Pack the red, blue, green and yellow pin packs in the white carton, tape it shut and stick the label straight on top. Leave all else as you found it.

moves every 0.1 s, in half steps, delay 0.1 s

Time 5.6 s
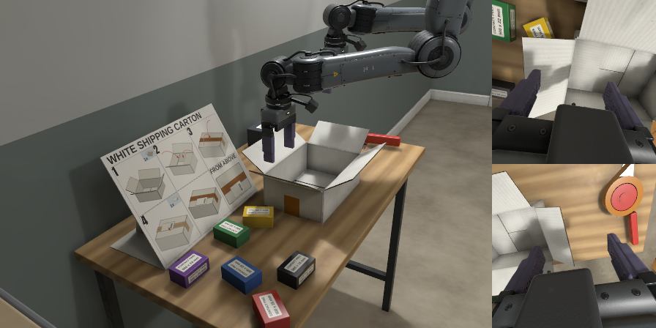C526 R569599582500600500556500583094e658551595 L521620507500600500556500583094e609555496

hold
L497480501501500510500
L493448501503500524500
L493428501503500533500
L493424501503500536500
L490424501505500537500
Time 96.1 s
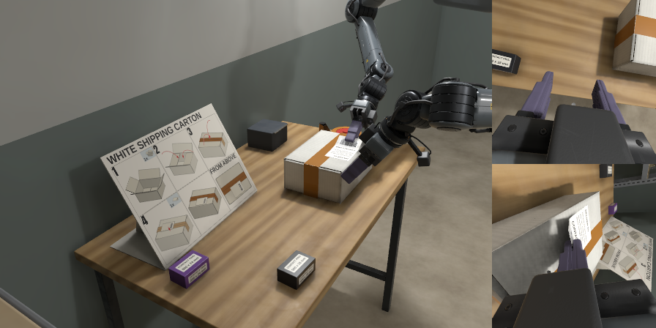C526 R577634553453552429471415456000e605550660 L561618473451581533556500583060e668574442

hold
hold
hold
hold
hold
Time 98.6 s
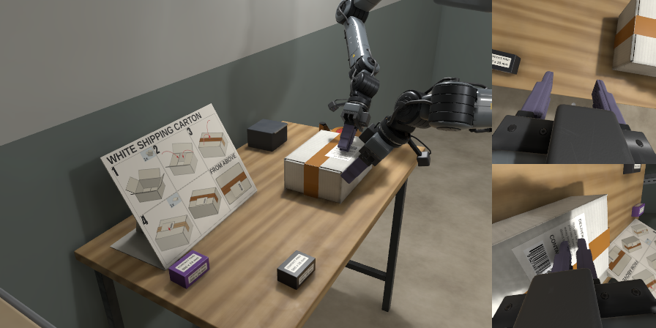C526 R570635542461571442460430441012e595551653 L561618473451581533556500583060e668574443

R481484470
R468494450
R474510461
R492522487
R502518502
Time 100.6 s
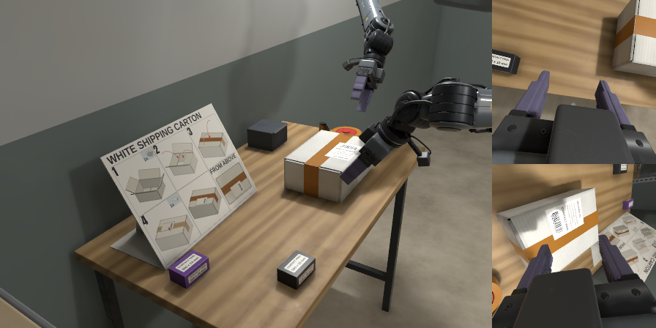C526 R585608564462572442460431440070e607526675 L561618473451581533556500583070e668574443

hold
R500500502
hold
hold
hold
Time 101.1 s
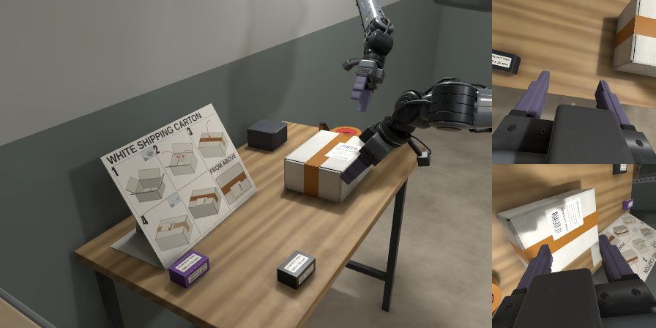C526 R585608564462572442460431440070e607526675 L561618473451581533556500583070e668574443

hold
hold
hold
hold
hold
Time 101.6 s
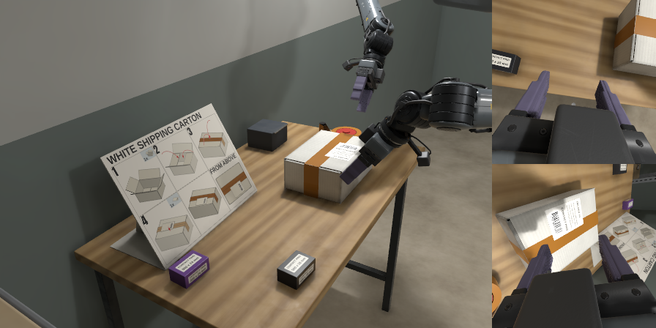C526 R585608564462572442460431440070e607526675 L561618473451581533556500583070e668574443

done
